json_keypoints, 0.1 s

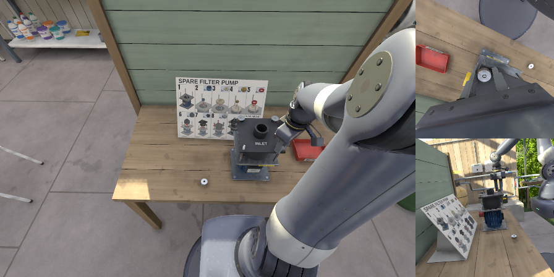R 386 -88 254, 0 1 -100, -66 76 1, 36. Base. Camera 14 156 799, 59 2 -81, 4 -100 0
{"arm": {"points": [386.4, -88.6, 374.0, 404.4, -109.0, 253.8, 367.9, -66.9, 254.1]}, "base": [0.0, 0.0, 0.000]}

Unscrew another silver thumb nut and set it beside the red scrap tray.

{"arm": {"points": [386.6, -88.6, 374.7, 392.9, -115.1, 254.6, 380.3, -60.7, 254.9]}}
